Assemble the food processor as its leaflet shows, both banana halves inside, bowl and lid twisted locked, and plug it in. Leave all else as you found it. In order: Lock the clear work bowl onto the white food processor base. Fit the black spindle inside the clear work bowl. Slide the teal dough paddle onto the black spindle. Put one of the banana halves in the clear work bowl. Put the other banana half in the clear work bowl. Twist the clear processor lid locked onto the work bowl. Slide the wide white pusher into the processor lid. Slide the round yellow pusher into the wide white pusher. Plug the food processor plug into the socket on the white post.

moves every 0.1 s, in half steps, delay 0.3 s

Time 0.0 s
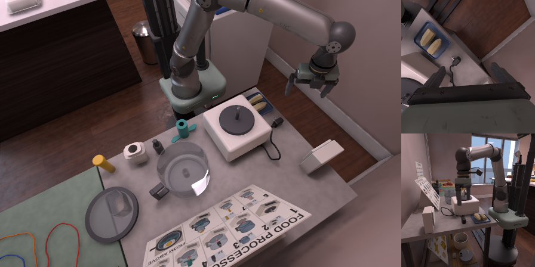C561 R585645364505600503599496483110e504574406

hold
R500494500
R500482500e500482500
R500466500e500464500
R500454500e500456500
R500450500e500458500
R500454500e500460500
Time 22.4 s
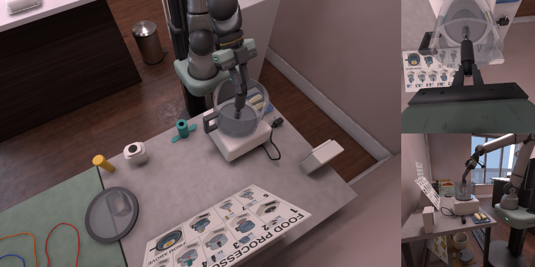C561 R525616347527583451588500548018e493547463

R500536500
R500538500
R500536500
R500534500
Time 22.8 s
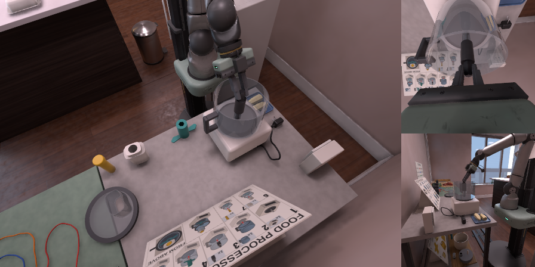C561 R525624347527582450588500548018e493547461

R500530500
R500522500
R500512502
hold
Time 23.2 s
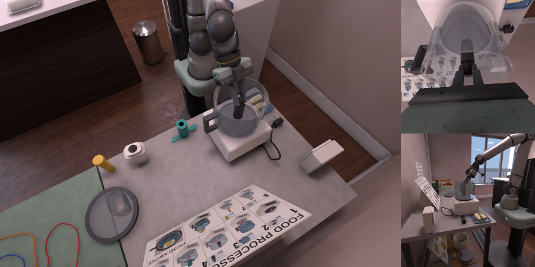C561 R525632347527582450588500548018e493546458

R500500500
hold
R500500500500500500520
hold
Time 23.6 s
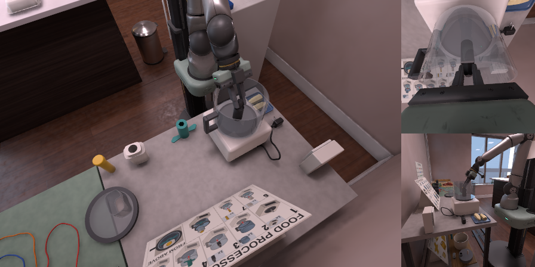C561 R525634348527582450588500548018e492546456

hold
hold
hold
hold
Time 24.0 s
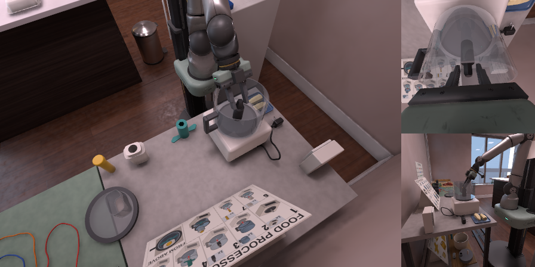C561 R525634348527582450588500548038e493546456

Re510500500
Re518500502
Re522500503
Re526502503
Re525502505
Re526504503
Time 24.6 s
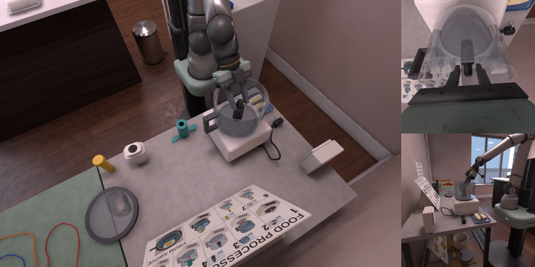C561 R525634348527582450588500548038e494546457

Re528504504
Re528504504
Re530504502
Re532504503
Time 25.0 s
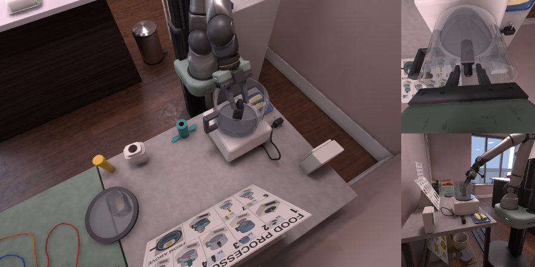C561 R525634348527582450588500548038e500546458

Re534506503
Re536508504
Re540508503
Re543510501
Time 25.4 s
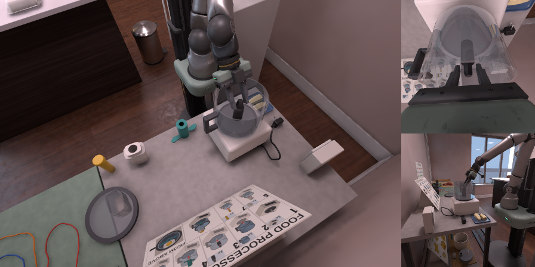C561 R525634348527582450588500548038e507547459

Re545512501
Re549514500
Re551516499
R500498502500500500530e551518501
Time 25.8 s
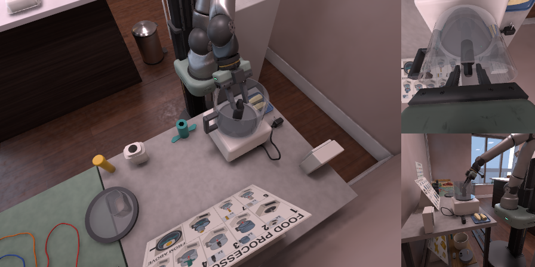C561 R525634348527582450588500548038e516549459

R494480511e535516518
R485460523
R472444537502498502500
R458436542503498503500
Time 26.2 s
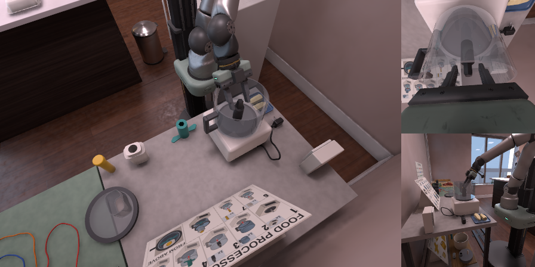C561 R525633348527582450588500548064e527552459

R440440542e515514526
R423454537504498501500e503504507
R409484525506498501500e483488484
R401512512505498503500e466476466
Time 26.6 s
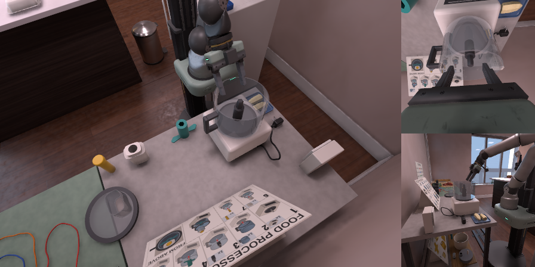C561 R517621356527583451587501549068e532557468

R406534500505498503500e454468455
R411550493e444468447
R419564487503498503500e436468443
R427572486503498503500e429472442
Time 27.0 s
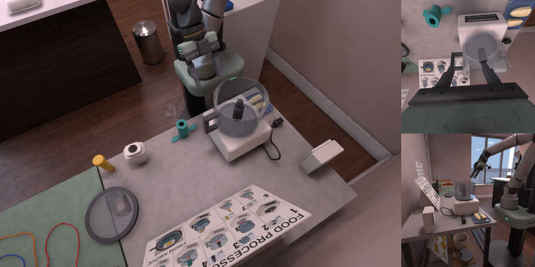C561 R498619361526585454586500551068e529555466

R434578484503500503500e425476441
R442580484503498503500
R454580484503498503500
R464576488503500503500
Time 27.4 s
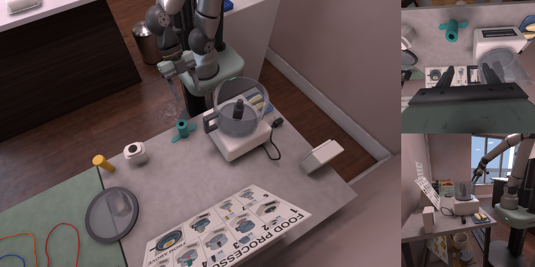C561 R480633358526586457586500552068e515548453

R475566493
R485556495502500502500
R493544496
R496534499
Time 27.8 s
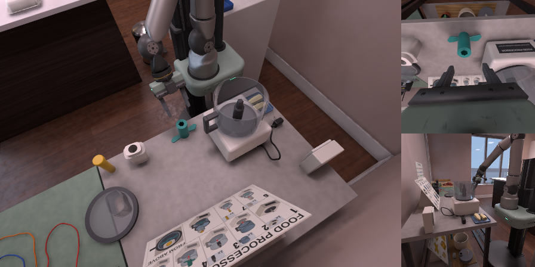C561 R471651355526588460585499553068e497545441

R498518500
hold
R500500500
hold
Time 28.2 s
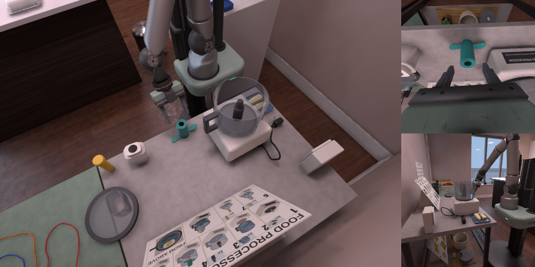C561 R469660355525588460585500553068e488545434

R500502500
R503516495
R509530488
R510536484
R510534484
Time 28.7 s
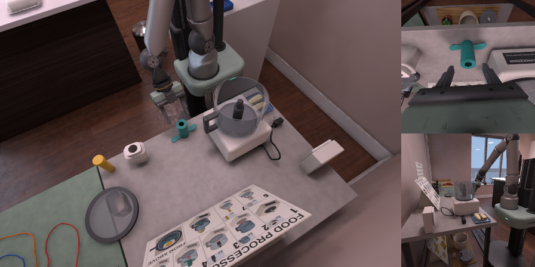C561 R469660354525588460585500553068e487545434

R509530486
R508524490
hold
R500504500
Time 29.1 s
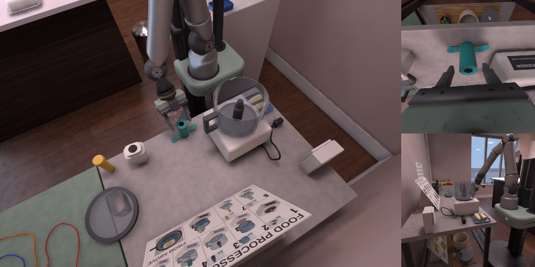C561 R471668351525588460585500553068e481547428

hold
R500500500
R500498500500500500460
R500500500500500500460
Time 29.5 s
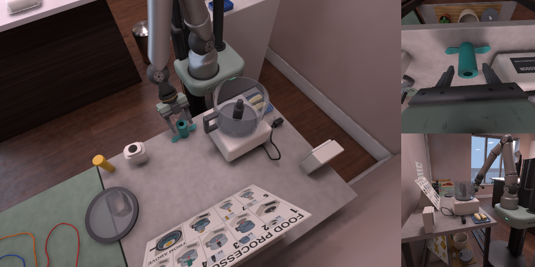C561 R472671350525588460585500553068e478548425

R500500500500500500460
R500502500500500500490
R500502500500500500490
R500502500502500500490
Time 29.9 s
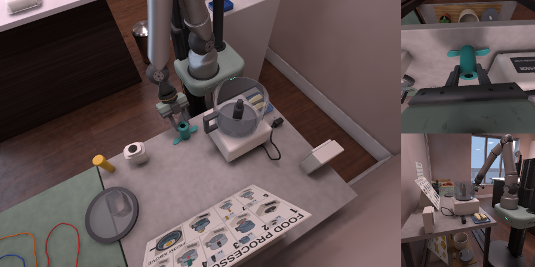C561 R472670350525588460585500553038e478548425

hold
hold
hold
hold
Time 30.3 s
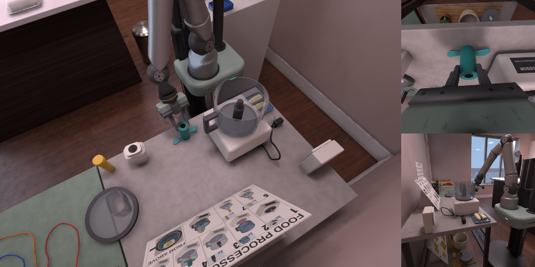C561 R472670350524589460585500553038e478547426

R500476500
R500448500
R502424500
R500412498
R500402498
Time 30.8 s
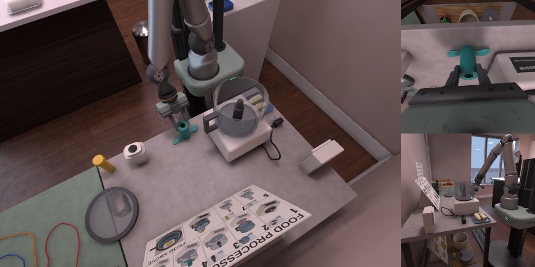C561 R472668350525589461585500553038e480547427

R504400499
R508400500e559502541
R511402498498502500500e556504534
R517402497e547504530
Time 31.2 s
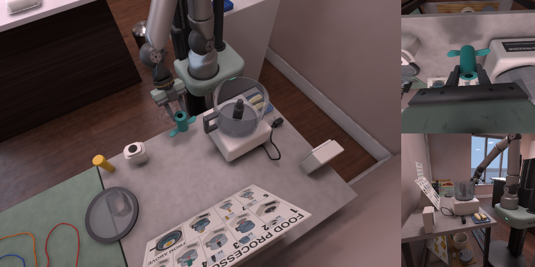C561 R472649350524589461585500553038e493545438

R525402499500502498500e539506529
R533406497e537508526
R542412497
R554420497500502500500
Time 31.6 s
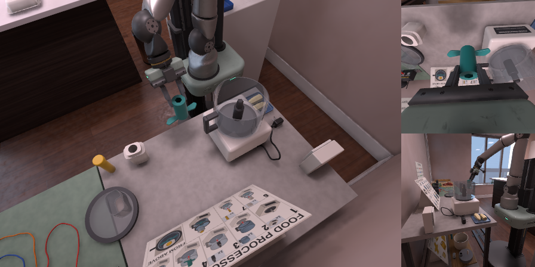C561 R474627350524588460585501552038e505546446

R568428496
R581446495498502498500
R591464495e534512522
R595484496e535512520
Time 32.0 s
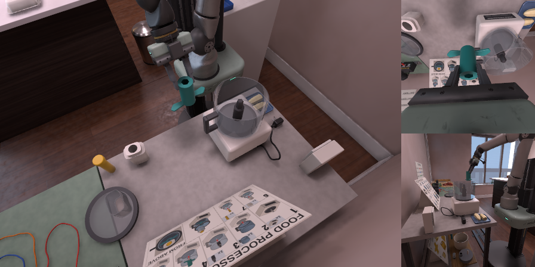C561 R484607349523589460586500551038e513547452

R595504496500502500500e529512518
R587518496e523510517
R579526496e518508512
R562532497
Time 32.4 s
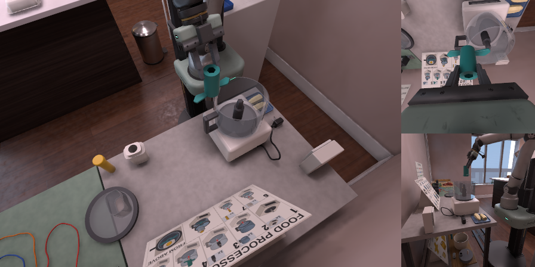C561 R504598348523588459587500550038e520550457

R547532498
R529530498500502500500
R516524499
R506514499
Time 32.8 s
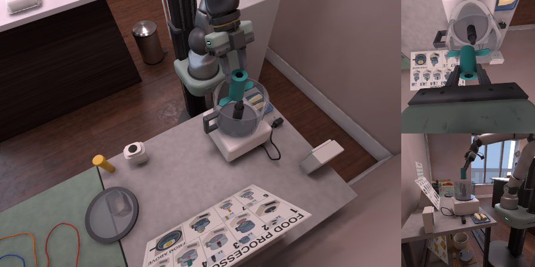C561 R521604347523588459587500549038e525552460

R502504500
hold
hold
R494510509500502500500
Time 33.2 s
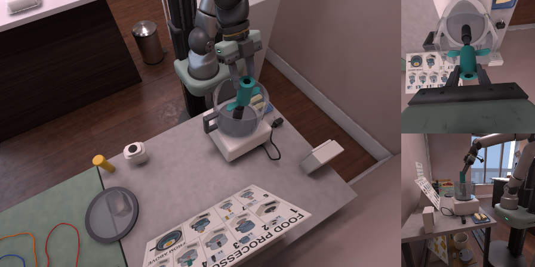C561 R525609347522588459588500548038e525552461

R488522518500506500500
R493530515e516510514
R499536506e509504504
R498538500
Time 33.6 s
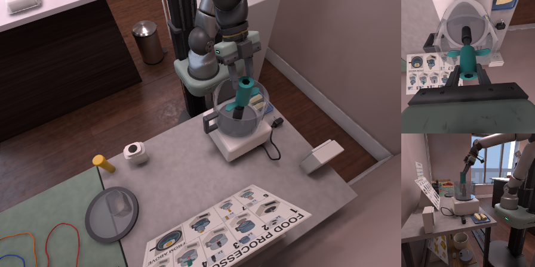C561 R525611348522588459588500547038e525552461

R498538500
R500538500
R502536500
R500538500
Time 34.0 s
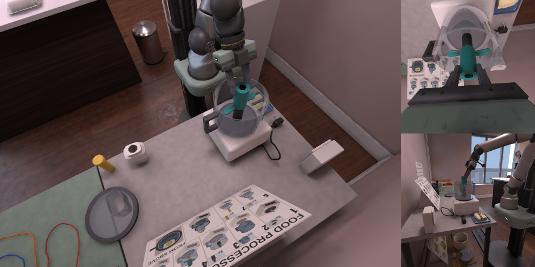C561 R524619350521588458589500546038e527553462

R500538500e497498493
R500536500e498498491
R500536502e492494490
R498532500
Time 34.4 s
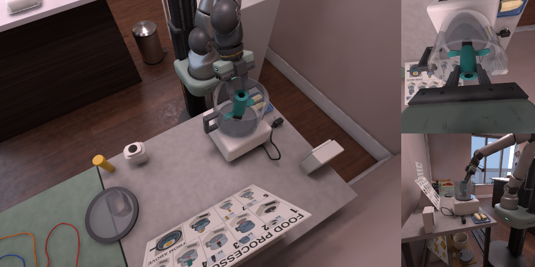C561 R524626350521588458589500546038e524552461

R500524500
R502512500
hold
hold
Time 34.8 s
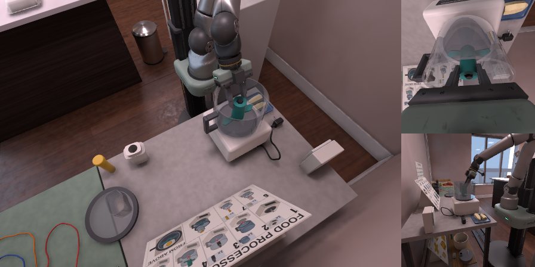C561 R524635350522588458589500546038e523551458

R500500500500500500520
hold
hold
hold
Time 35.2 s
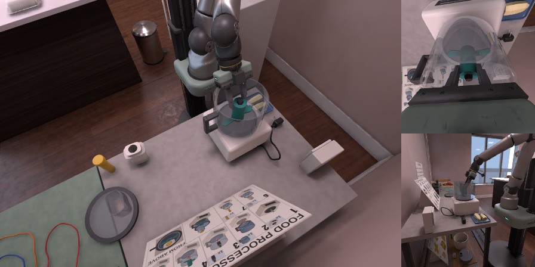C561 R524636350521588458589500546039e522551458

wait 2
Re491498502
Re471492500
Re459488499
Re459488499
